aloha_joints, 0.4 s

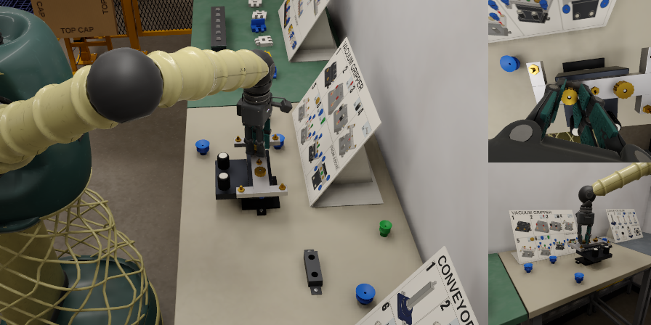R joints 127 22 54 110 -62 -63 88, 657 8 132, 0 0 -100, -30 -96 0, 25. Torso joints 593. Camera 728 -1095 1017, -7 76 -65, 100 7 -3
[2.208, 0.389, 0.951, 1.922, -1.083, -1.093, 1.528, 0.22, 0.593]

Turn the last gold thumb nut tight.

[2.320, 0.297, 0.807, 1.919, -0.938, -0.977, 2.349, 0.00, 0.592]
